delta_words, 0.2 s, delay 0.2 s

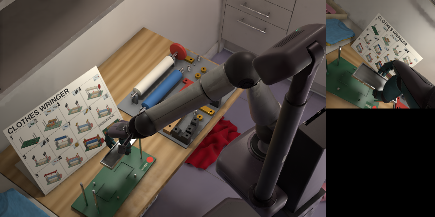R -149 1337 896, 0 100 0, -84 0 54, 44, tips 15 16 124, 24 75 126, 6 75 126, -10 43 56, -22 42 51. Base. Camera 1534, 0 78 63, 100 0 0

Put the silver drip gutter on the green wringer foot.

R left 25 down 104 near 24 ccw 1 close 15t502525495i499488498m499488497r500500500l500500500 B500500500
